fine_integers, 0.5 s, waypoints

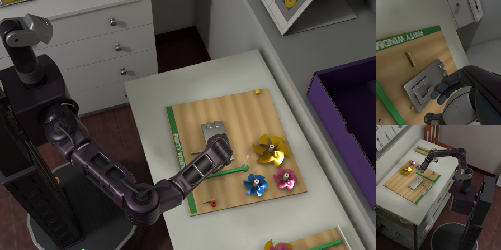R 480 -339 116, 34 -17 -92, 14 98 -13, 20, tips 13 23 104, 20 55 105, 5 56 105, -9 33 56, -18 32 50. Base. Camera 75 -879 1358, 25 47 -85, 88 -47 -1
48014,-33853,11573,1621,27685,-2171,2025,1263,2264,10429,1984,5511,10503,516,5585,10494,-850,3347,5593,-1831,3243,5012,0,0,0

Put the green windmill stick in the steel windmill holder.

48134,-35212,10249,3736,30782,-221,2007,1274,2243,10428,1984,5528,10508,516,5530,10495,-852,3355,5606,-1810,3235,5006,-7,14,3
